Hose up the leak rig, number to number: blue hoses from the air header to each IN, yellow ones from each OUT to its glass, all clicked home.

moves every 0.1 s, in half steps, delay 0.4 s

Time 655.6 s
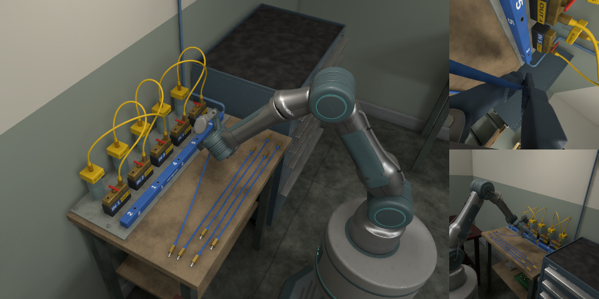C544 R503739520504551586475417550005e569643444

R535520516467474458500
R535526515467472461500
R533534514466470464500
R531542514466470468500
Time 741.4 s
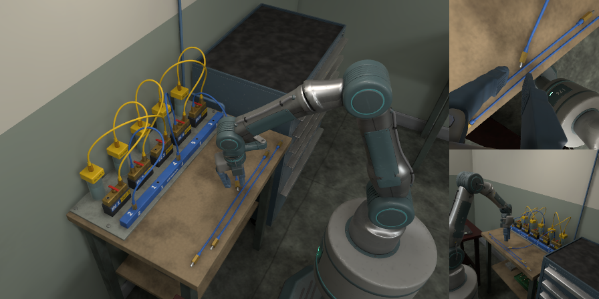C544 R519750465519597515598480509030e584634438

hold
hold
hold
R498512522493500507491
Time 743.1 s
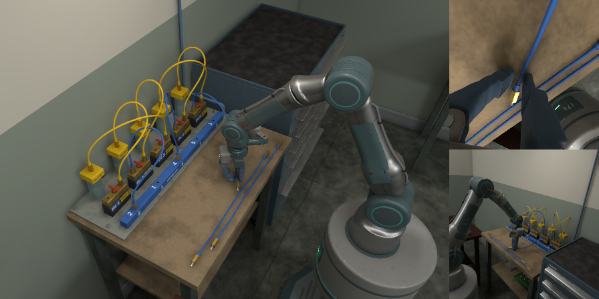C544 R520765481510599504599490507021e579639449

hold
hold
hold
R503498499
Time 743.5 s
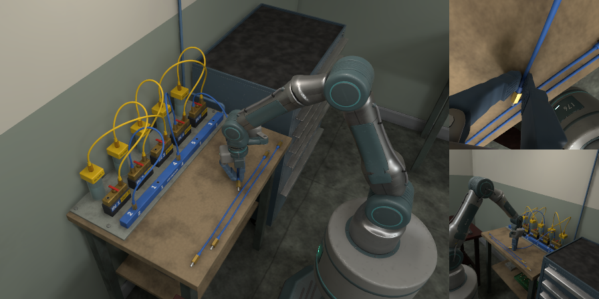C544 R520765481510599503599490507008e579639449

R503484499
R502468501
R502452504
R502460504
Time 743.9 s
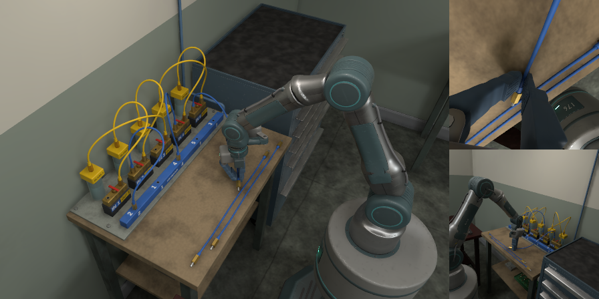C544 R520765481510599503599490507007e579639449

R500476503
hold
hold
hold
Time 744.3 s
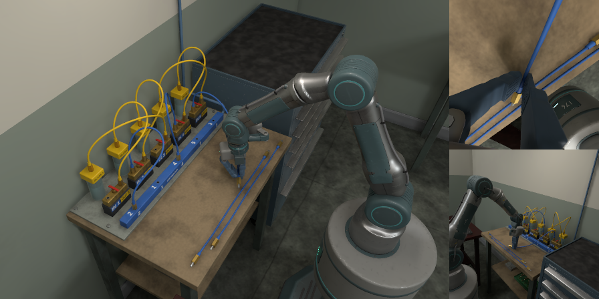C544 R520760482510599504599490507007e582637448

hold
hold
R501498498
hold
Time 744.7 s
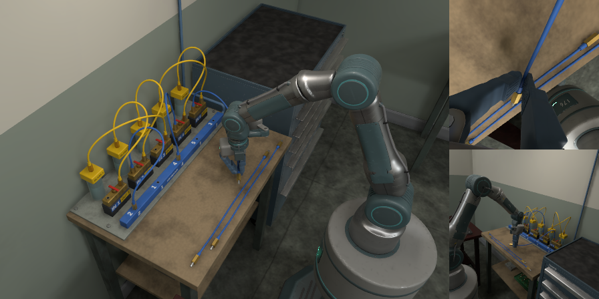C544 R519757482510599504599490506007e583636448

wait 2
R483474520515498496500
R463452540532494493500
R456442549551490489500
R460448548564490489500
R462450546572488490500
R461454546574488495500
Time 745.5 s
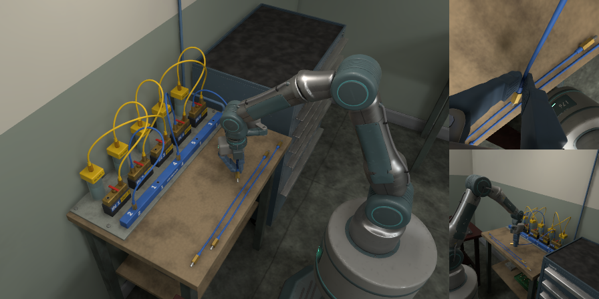C544 R517754485511599510599488507007e582636447

R459458544573486500500
R457462542572482506500
R453464542570478509500
R448468542569474514500
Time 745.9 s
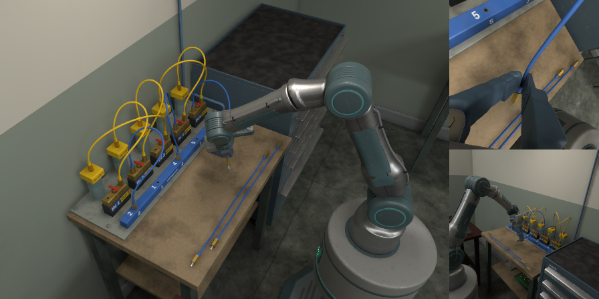C544 R509744495516584552597477507007e577638442

R441476544564468522500
R435484546558464525500
R432492558543466525500
R436500571530472523500
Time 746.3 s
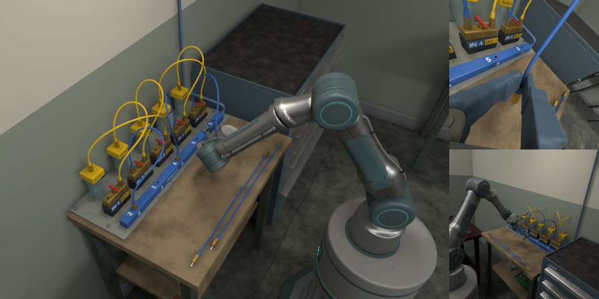C544 R499737504504548587597478507007e569643437

R457504571516484515500
R478506558507492506500
R492502537502498501500
R499500520
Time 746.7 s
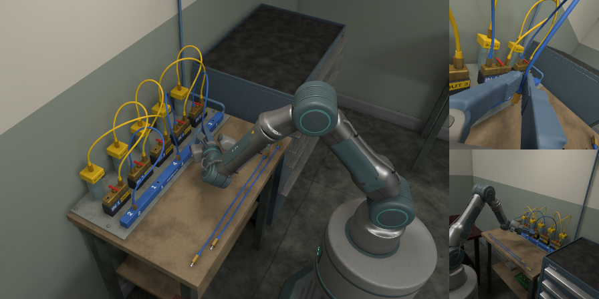C544 R485734514478513597597489524006e559651439

hold
hold
hold
hold
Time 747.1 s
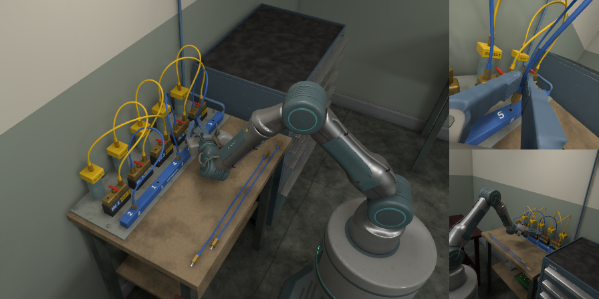C544 R480735525472507596596492528006e555656447

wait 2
R503510503498500499500
R503524503496500501500
R503526503496500501500
R502520501
R502518501498500499500
R502518501
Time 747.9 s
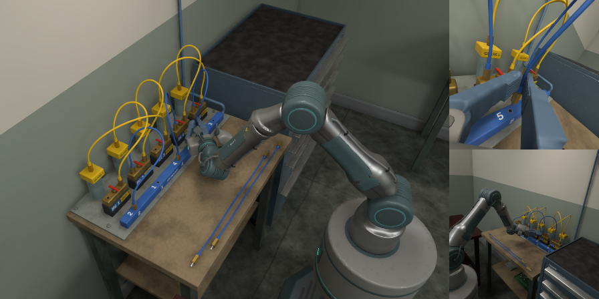C544 R480736525473508596596492528006e554657448

R502512501
hold
hold
hold
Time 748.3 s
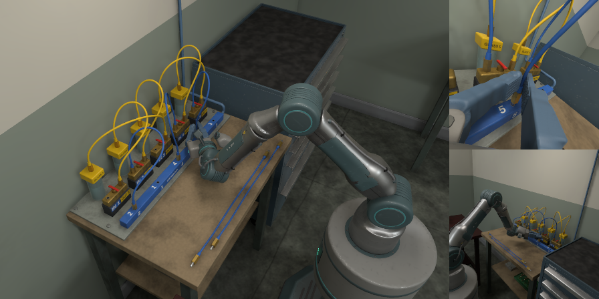C544 R480741526473509596596493528006e552659448

R502514501496500499500
R502524501
R501534502495500496500
R501542502493500496500
R501550502
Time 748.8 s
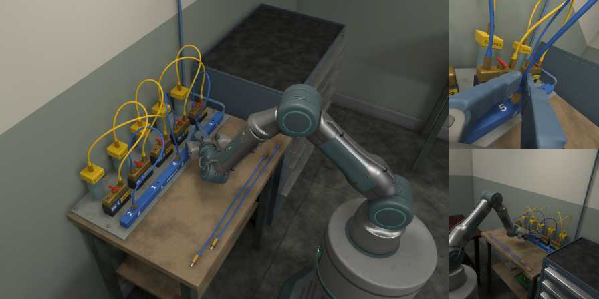C544 R480742526473509596596493528006e552660449

R503552503
R503552503
R503552503491500493500
hold
